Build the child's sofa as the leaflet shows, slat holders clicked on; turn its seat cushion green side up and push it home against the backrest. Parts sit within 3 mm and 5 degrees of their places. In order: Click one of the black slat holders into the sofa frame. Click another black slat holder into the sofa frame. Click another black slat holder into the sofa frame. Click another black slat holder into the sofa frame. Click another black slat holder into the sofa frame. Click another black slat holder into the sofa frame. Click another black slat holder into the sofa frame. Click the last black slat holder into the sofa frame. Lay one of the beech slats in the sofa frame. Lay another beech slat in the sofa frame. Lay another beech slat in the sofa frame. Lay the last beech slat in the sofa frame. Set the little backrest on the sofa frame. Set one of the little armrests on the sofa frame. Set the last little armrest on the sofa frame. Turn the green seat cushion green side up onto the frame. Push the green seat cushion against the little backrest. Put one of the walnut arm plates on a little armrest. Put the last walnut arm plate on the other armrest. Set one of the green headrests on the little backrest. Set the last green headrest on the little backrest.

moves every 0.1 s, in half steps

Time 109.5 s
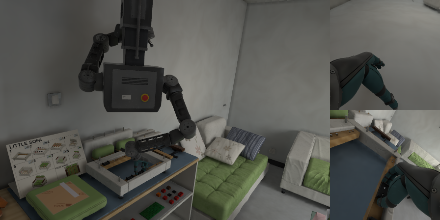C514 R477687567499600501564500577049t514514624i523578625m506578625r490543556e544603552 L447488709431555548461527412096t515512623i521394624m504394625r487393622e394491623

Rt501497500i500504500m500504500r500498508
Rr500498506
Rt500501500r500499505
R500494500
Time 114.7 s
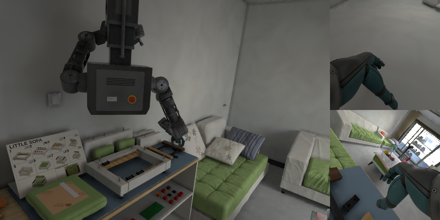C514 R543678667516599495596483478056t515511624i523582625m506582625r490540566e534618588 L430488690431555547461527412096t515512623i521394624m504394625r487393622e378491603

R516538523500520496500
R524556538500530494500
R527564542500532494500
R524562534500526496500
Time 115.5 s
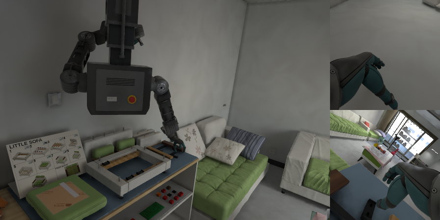C514 R550695676518598490586479454056t515511624i523582625m506582625r490540566e521619608 L430488689431555547461527412096t515512623i521394624m504394625r487393622e378491603

R500500500
hold
R502508502
R502522502
R502536502
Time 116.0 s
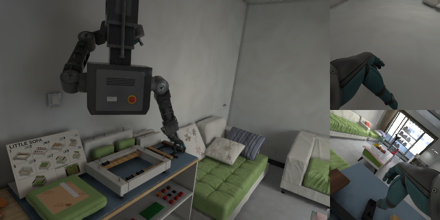C514 R550697676518598490586479454056t515511624i523582625m506582625r490540566e521619609 L430488689431555547461527412096t515512623i521394624m504394625r487393622e378491603

R502542500
R502538502
R502528502502500500500
R502516500
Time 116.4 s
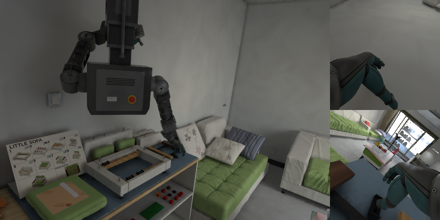C514 R550704677518598490586479454056t515511624i523582625m506582625r490540566e517618613 L430488689431555547461527412096t515512623i521394624m504394625r487393622e378491603

R506508496
R511502493
R519500489
R525500486
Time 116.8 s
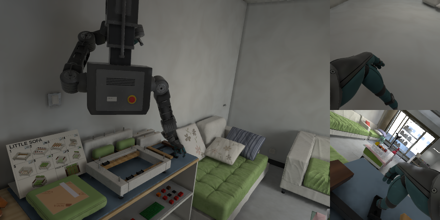C514 R552705676518598491586480454056t515511624i523582625m506582625r490540566e518618612 L430488689431555547461527412096t515512623i521394624m504394625r487393622e378491603

R529498484
R525492486
R519484489500500502500
R502478500502500506500
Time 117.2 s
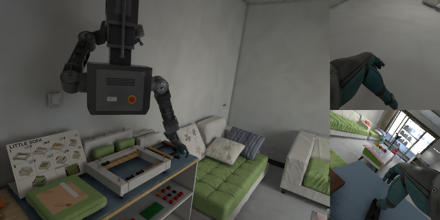C514 R557703673518598491586480454056t515511624i523582625m506582625r490540566e522619608 L430488689431555547461527412096t515512623i521394624m504394625r487393622e378491603

R485478509505500510500
R469486518509500517500
R458496521513500521500e501504488
R458502523511500519500e498502496
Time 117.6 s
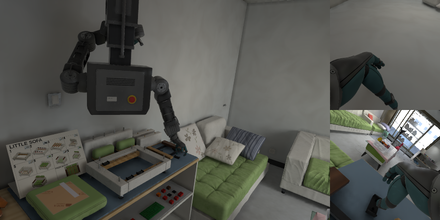C514 R553700675509599495588489453056t515511624i523582625m506582625r490540566e523619605 L430488689431555547461527412096t515512623i521394624m504394625r487393622e378491603

R469504518509500515500
R479504511505500510500
hold
hold
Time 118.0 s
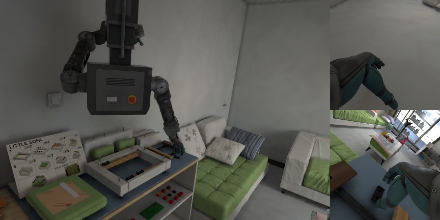C514 R547701678500600500588500453056t515511624i523582625m506582625r490540566e522620605 L430488689431555547461527412096t515512623i521394624m504394625r487393622e378491603

hold
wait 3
R502500502
hold
hold
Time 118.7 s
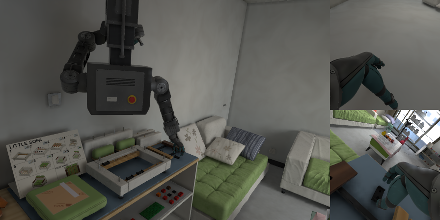C514 R547701678500600500588500453056t515511624i523582625m506582625r490540566e522620605 L430488689431555547461527412096t515512623i521394624m504394625r487393622e378491603

hold
R494516498500506500500
R490530497500510500500
R488536497
R496528500
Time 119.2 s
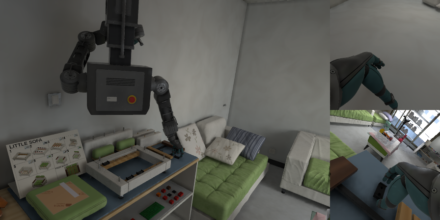C514 R545706678500600500586500449056t515511624i523582625m506582625r490540566e520620608 L430488689431555547461527412096t515512623i521394624m504394625r487393622e378491603

R502516498
R500506500
R500502500
Rt500506500i500494500m500495500
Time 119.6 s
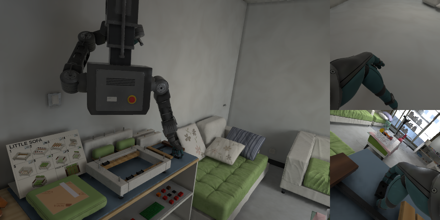C514 R546708678500600500586500449056t515511624i523582625m506582625r490540566e519620609 L430488689431555547461527412096t515512623i521394624m504394625r487393622e378491603

Rt501504500i500498500m500499500
Rt501517498i500492499m500492499r500501498
Rt500504500i500495500m500496500r500500501
Rt500503500r500500501
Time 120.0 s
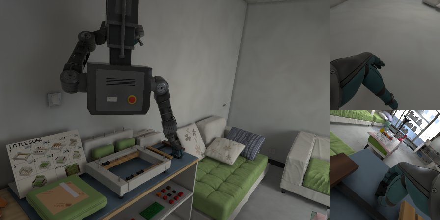C514 R546708678500600500586500449043t515519624i524577625m506577625r490540565e519620609 L430488689431555547461527412096t515512623i521394624m504394625r487393622e378491603

Rt501509499i500495500m500496499r500500501
Rt502527494i499489498m500490497r500500497
Rt504541485i498482495m500483494
Rt504540485i498481495m500482494r500500497
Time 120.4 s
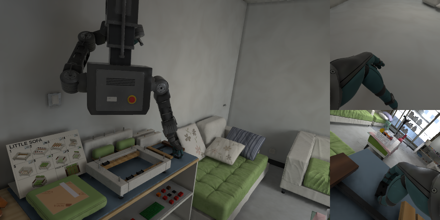C514 R546708678500600500586500449040t515521624i524576625m506576625r490540564e519620609 L430488689431555547461527412096t515512623i521394624m504394625r487393622e378491603

Rt504541484i498478494m499479493r500500497
Rr500500497
Rt504539485i498478495m499480494
Rt504536487i498480496m500481495r500500497
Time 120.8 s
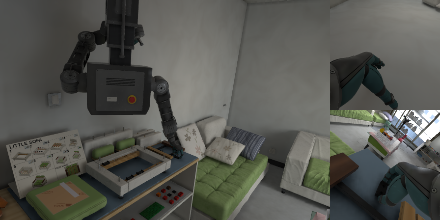C514 R546708678500600500586500449040t515521624i523576625m506576625r490540560e519620609 L430488689431555547461527412096t515512623i521394624m504394625r487393622e378491603

Rt503533489i498482496m500483495
R500494500t503530491i499484497m500485496r500501497
R498484500t502527492i499485497m499486496
R492472497500496500500t502526493m499487496
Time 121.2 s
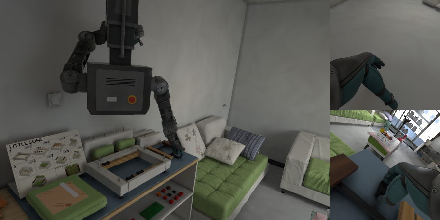C514 R546707678500600500586500449040t515521624i524576625m507576625r490541558e519620608 L430488689431555547461527412096t515512623i521394624m504394625r487393622e378491603

R482460493500492500500t502525493i499486497r500501499
R467452484500484500500
R447448478500476500500r500501499
R430450471500468500500t503528492i498485497m500486496r500501499
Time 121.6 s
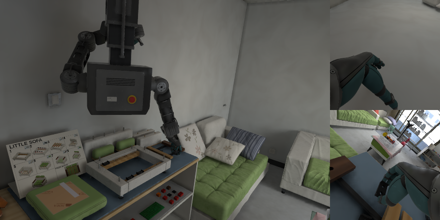C514 R539697675500600501591500458040t515520624i524575625m506576625r490542556e522622599 L430488689431555547461527412096t515512623i521394624m504394625r487393622e378491603

R418454466498462500500t503530491e518504437
R414456464498460500500i498484497
R414456466500458500500
R412458466500458502500
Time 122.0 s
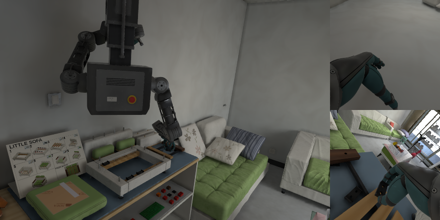C514 R523688669501600501599499485040t515521624i523576625m506576625r490543556e525622587 L430488689431555547461527412096t515512623i521394624m504394625r487393622e378492603

R412458464498458502500
R414458464498460502500e516492473
R414458466500460500500e517492479
R416458466500460500500e515492485
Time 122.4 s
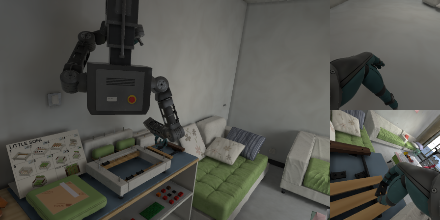C514 R505679661500600500599500513040t515521624i523576625m506576625r490543556e528621581 L430488689431555547461527412096t515512623i521394624m504394625r487393622e378491603

R412460466500458502500e509496489
R414460466500460502500e506496494
R414466466500460500500e504498500
R420472467500462500500
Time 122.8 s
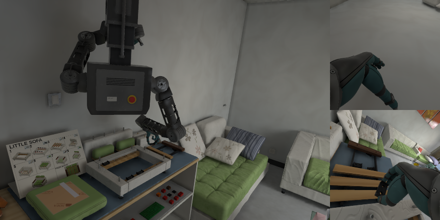C514 R488672654500600501591499541040t515521624i523576625m506576625r490543556e530620579 L430488689431555547461527412096t515512623i521394624m504394625r487393622e378491603

R426480471500466500500
R443486478498472502500
R459490485498480502500
R477494490500488500500
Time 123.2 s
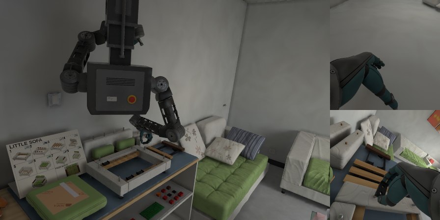C514 R476668649500600500581500558040t515521624i523576625m506576625r490543556e529620580 L430488689431555547461527412096t515512623i521394624m504394625r487393622e378491603

hold
hold
hold
hold
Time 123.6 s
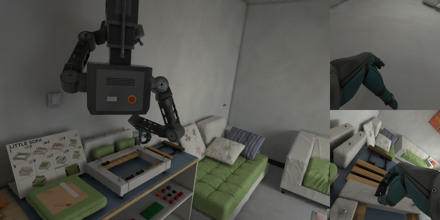C514 R474668649500600501580499560040t515521624i523576625m506576625r490543556e529621580 L430488689431555547461527412096t515512623i521394624m504394625r487393622e378491603

B496506500
B489517500
B480530500
B473541499
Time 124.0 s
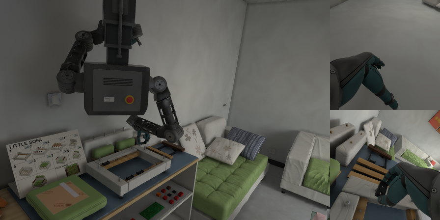C514 R470668644500600501580499560040t515521624i523576625m506576625r490543556e524621574 L426488684431555547461527412096t515512623i521394624m504394625r487393622e374491597

B468549499
B466554499
B465554499
B467551499
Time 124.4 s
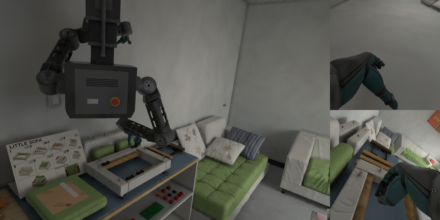C514 R455668624500600500580500560040t515521624i523576625m506576625r490543556e509621555 L411488665431555547461527412096t515512623i521394624m504394625r487393622e358491579

B471545499
B477536500
B484523500
B492511500
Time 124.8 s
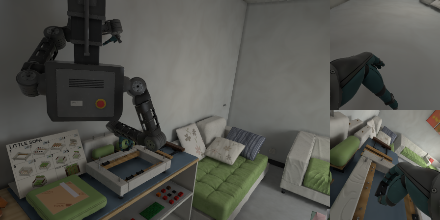C514 R443668609500600500580500559040t515521624i523576625m506576625r490543556e498621541 L400488650431555547461527412096t515512623i521394624m504394625r487393622e347491564

hold
hold
hold
hold
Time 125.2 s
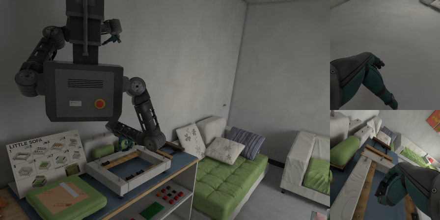C514 R443668609500600501580499559040t515521624i523576625m506576625r490543556e497621540 L399488650431555548461527412096t515512623i521394624m504394625r487393622e347491564

hold
R486508495500490500500
R473516490500480500500
R459526485500472500500
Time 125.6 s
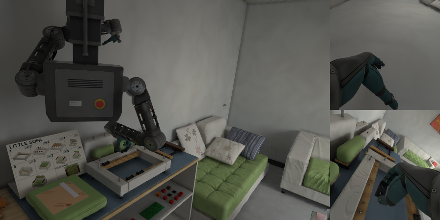C514 R440670608500600500575499566040t515521624i523576625m506576625r490543556e497621540 L399488650431555547461527412096t515512623i521394624m504394625r487393622e347491564

R453530483500468502500
R459532485498472502500
R473530488500480502500
R486518495
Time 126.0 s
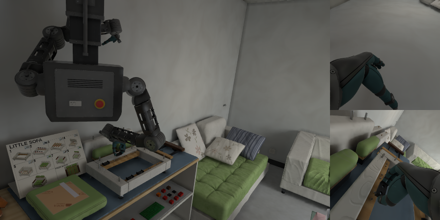C514 R433676605500600500562500578040t515521624i523576625m506576625r490543556e497621541 L399488650431555547461527412096t515512623i521394624m504394625r487393622e347491564

R496508498
R500500502500500500500
Rt502529491i499485497
hold
hold
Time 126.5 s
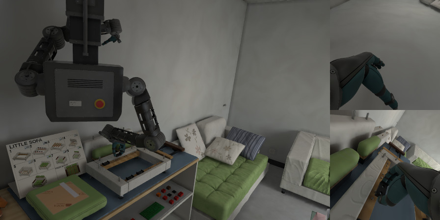C514 R432677605500600500562500578040t515521624i524576625m506576625r490543556e497621541 L399488650431555547461527412096t515512623i521394624m504394625r487393622e347491564

R494506498
R490514495
R486524495
R486528495502502500500
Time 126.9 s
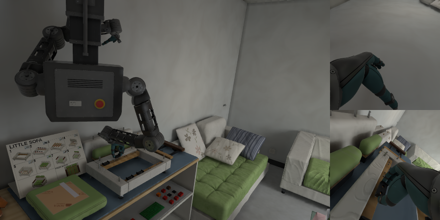C514 R431680604500600500562500578040t515521624i524576625m506576625r490543556e495621540 L399488650431555547461527412096t515512623i521394624m504394625r487393622e347491564

R490530497e488504505
R496528498
R502526500
R500524498
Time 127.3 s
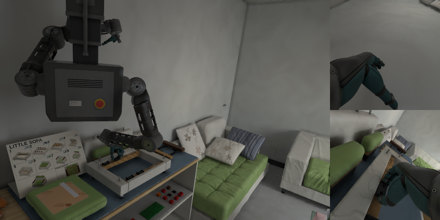C514 R430685604500600501563499578040t515520624i524575625m506576625r490543556e494622541 L399488650431555547461527412096t515512623i521394624m504394625r487393622e347491564

R500522498
R500522498
Rt504532490i499484497m499485496
Rt504533490
Rt504534489i499483496m500484495
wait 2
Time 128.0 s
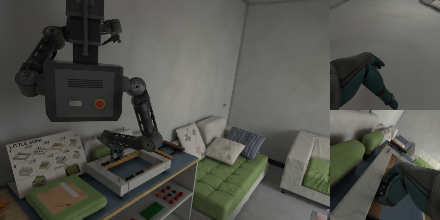C514 R430686605500600502563499578040t514520624i524574625m507575624r490543556e493622541 L399488650431555547461527412096t515512623i521394624m504394625r487393622e347491564

R500508496t502518497i499492499m499492499
R500502496t500501500i500501500m499500500
Rt500498500i500502500m499502500
Rt500496500i500504500m500504500
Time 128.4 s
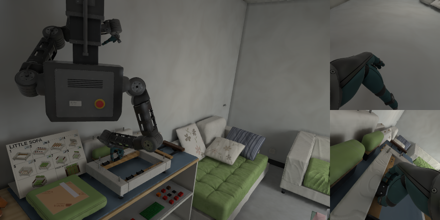C514 R430686604500600501563499578044t514518624i524577625m506577625r490543556e493622541 L399488650431555547461527412096t515512623i521394624m504394625r487393622e347491564

R500502498t500492500i500507500m500507500r500499502
Rt500492500i500507500m501508500r500499505
Rt500496500i500503500m500504500r500499505
R500500500m500499501r500499505
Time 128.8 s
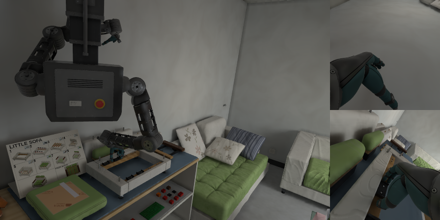C514 R430686604500600501563499578058t514511624i524583625m506584625r490542560e493622540 L399488650431555547461527412096t515512623i521394624m504394625r487393622e347491564

Rt501501500r500499505
R500496500i500499500r500499505
R500486500
R500474500498498498500
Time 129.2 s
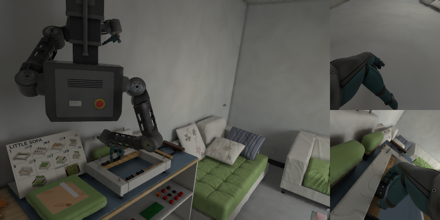C514 R430684604500600501563499578055t515512624i524582625m506582626r490540566e493622540 L399488650431555547461527412096t515512623i521394624m504394625r487393622e347491564

R500466502498492498500
R500464506498486500500
R499466508498480500500
R499472510496472500500
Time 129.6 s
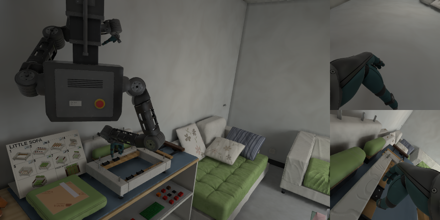C514 R430677605501600499554500584055t515512624i524582625m506582626r490540566e496621542 L399488650431555547461527412096t515512623i521394624m504394625r487393622e347491564

R497482512496466500500e536484528
R499490514496462500500e538480533
R499492514494462500500
R499492514494462500500
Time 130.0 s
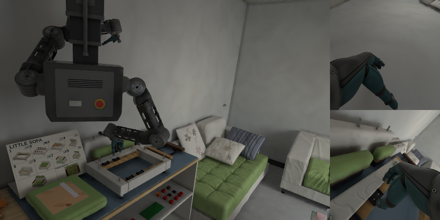C514 R429675607502600496531503595055t515512624i524582625m506582626r490540566e503617548 L399488650431555547461527412096t515512623i521394624m504394625r487393622e347491564

R499492514494462500500
R499492514496462500500
R497492514496462500500
R497492512494462500500
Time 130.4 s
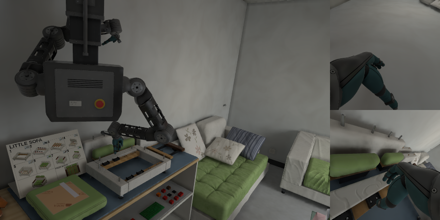C514 R429673610504600494504506600055t515512624i524582625m506582626r490540566e510613553 L399488650431555547461527412096t515512623i521394624m504394625r487393622e347491564

R499492514494462500500
R499490514494460500500
R499492512496460500500e528468538
R497492512496462500500
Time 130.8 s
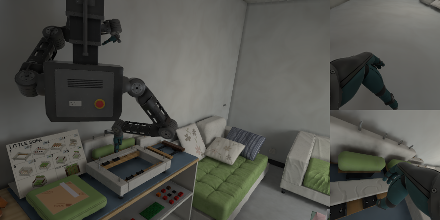C514 R429672612508599492477509597055t515512624i524582625m506582626r490540566e515607559 L399488650431555547461527412096t515512623i521394624m504394625r487393622e347491564

R497492514494462500500
R497490514494462500500
R499492514494462500500
R499492512494462500500
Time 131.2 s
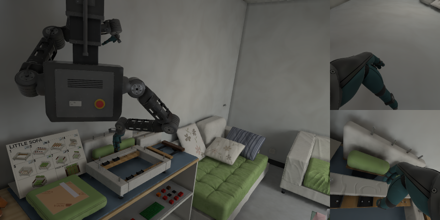C514 R428670615511599491452514587055t515512624i524582625m506582626r490540566e519602566 L399488650431555547461527412096t515512623i521394624m504394625r487393622e347491564

R497492512494462500500
R497492514496462500500
R497492514496462500500
R497492512494464500500
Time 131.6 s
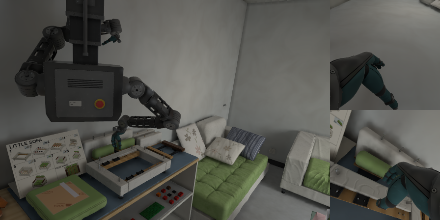C514 R428668618514599491431517571055t515512624i524582625m506582626r490540566e520597572 L399488650431555547461527412096t515512623i521394624m504394625r487393622e347491564

R499492510494470500500
R499496508496476500500
R500498504498482500500
R498498504
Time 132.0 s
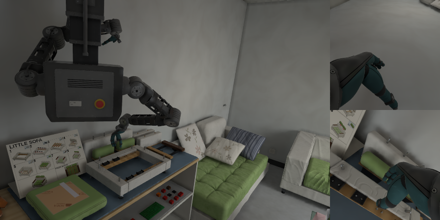C514 R428667619516598491421518558055t515512624i524582625m506582626r490540566e521594576 L399488650431555547461527412096t515512623i521394624m504394625r487393622e347491564

R500498502500496500500
hold
hold
hold
B502498499
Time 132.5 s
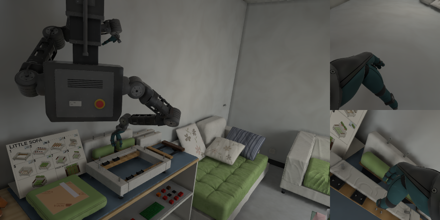C514 R428667619516598491420518558055t515512624i524582625m506582626r490540566e521594576 L399488650431555547461527412096t515512623i521394624m504394625r487393622e347491564

B506492496
B511483492
B517473488
B523465484
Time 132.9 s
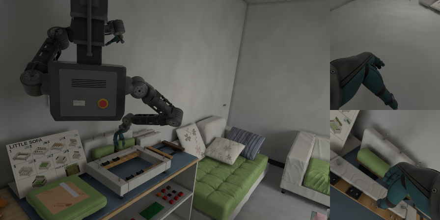C514 R434667624516598491422518559055t515512624i524582625m506582626r490540566e526594579 L406488655432555549459527413096t515512623i521394624m504394625r487393622e352491570

B529458480
B533452477
B538448475
B542445473
